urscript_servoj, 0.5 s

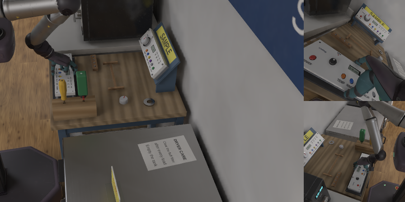R joints 18 79 29 135 17 -71 -28, 350 85 49, 0 3 -100, 100 -6 0, 89, tips 15 -4 124, 23 101 126, 6 99 125, -10 42 56, -22 41 51. Torso joints 884. Base. Camera 297 -1507 1209, 24 72 -65, 96 -27 5
servoj([0.3070, 1.3765, 0.5010, 2.3511, 0.3008, -1.2426, -0.4886])
rq_move(18)
set_thumb([0.015, -0.004, 0.124])
set_index([0.023, 0.101, 0.126])
set_middle([0.006, 0.099, 0.125])
set_ring([-0.010, 0.042, 0.056])
set_little([-0.022, 0.041, 0.051])
set_torso([0.884])
set_base([0.000, 0.000, 0.0000])

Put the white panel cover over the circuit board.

servoj([0.2895, 1.3930, 0.4935, 2.3326, 0.3135, -1.2506, -0.4956])
rq_move(57)
set_thumb([0.015, 0.005, 0.125])
set_index([0.024, 0.098, 0.127])
set_middle([0.006, 0.093, 0.125])
set_little([-0.021, 0.040, 0.052])
set_base([0.000, 0.000, -0.0001])
